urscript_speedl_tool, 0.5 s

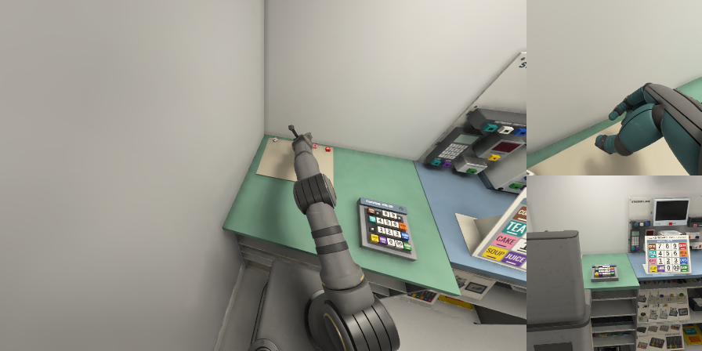R 179 565 718, -34 64 69, 90 0 44, 16, tips 12 19 104, 13 59 106, 5 36 62. Base. Camera 638, 0 77 64, 100 0 0

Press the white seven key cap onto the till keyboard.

speedl(in_tool([0.002, -0.002, 0.003, 0.02, 0.00, -0.01]), a=5)
rq_move(205)
set_thumb([0.000, 0.000, 0.000])
set_index([0.000, 0.000, 0.000])
set_middle([0.000, 0.000, 0.000])
set_base([0.000, 0.180, -0.003])
